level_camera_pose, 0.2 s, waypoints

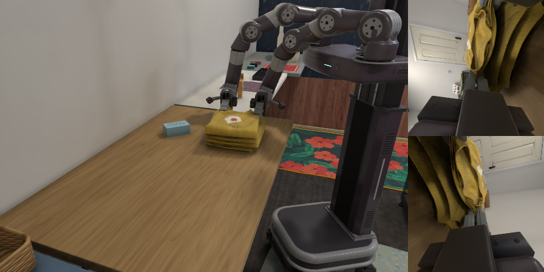R 79 427 1229, -21 17 -96, -6 -99 -16, 8. L 215 429 1196, -32 18 -93, 4 98 17, 8. Base. Camera 504, 0 40 92, 100 0 0
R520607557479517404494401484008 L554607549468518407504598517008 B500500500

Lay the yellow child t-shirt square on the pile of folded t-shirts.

R520607558479517404495401484005 L554608549468516407504599516005
